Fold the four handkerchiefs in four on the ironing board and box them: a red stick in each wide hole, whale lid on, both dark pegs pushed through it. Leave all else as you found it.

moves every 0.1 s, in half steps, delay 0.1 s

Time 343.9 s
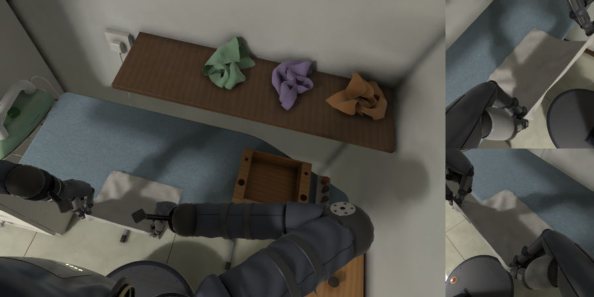C562 R471710298467585459482537591000t517542625i523550626m505546626r490543556l478542551e563627281 L419714309493590458445461426000t516456624i525449626m505454625r490457556l478458551e329645319

R508486540495498491500 L508486540490502497500
R510488550492496490500e481474530 L509488548488502496500
R510496554488494492500 L511494553489504498500
R511504553488494496500 L513502553488504502500e523486528
R511510553489496498500 L514508550488502507500
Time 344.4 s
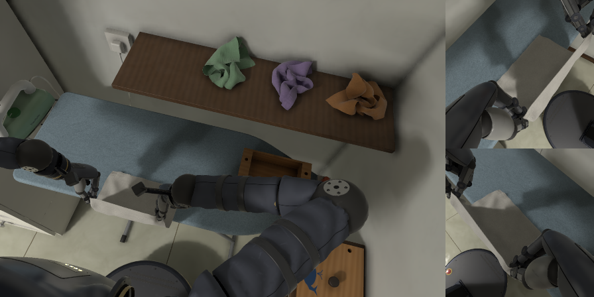C562 R473709310475584451481545587000t517542625i523550626m505546626r490543556l478542551e558619290 L422712322492586449442455432000t516456624i525449626m505453625r490457556l478458551e332641324

R513516551489496498500 L514512548488502507500
R508516540489498500500 L510512537491504505500
R505514526494498500500 L505510524495502504500
R502508510 L502506512
L501502502500500500500
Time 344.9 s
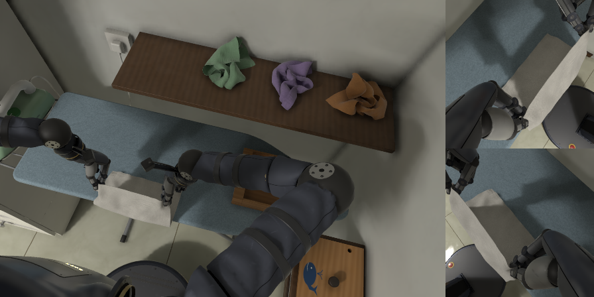C562 R475712319477580444479552583000t517542625i523550626m505546626r490543556l478542551e554619295 L424714330488581443444447437000t516456624i525449626m505453625r490457556l478458551e338642329

R499498498
hold
hold
L500500500
hold
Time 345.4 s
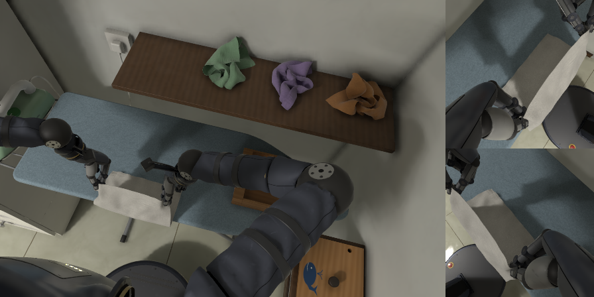C562 R475712319477580445479552583000t517542625i523550626m505546626r490543556l478542551e554619295 L424714330488581443443447437000t516456624i525449626m505453625r490457556l478458551e338642329

hold
R503504507497500499500 L502504506498500501500
R504510516495500498500 L504508516496502501500
R505516524493498498500 L505514524495502504500
R507520530493498498500 L507516530493502505500
R507526531492498496500 L507520530493502505500
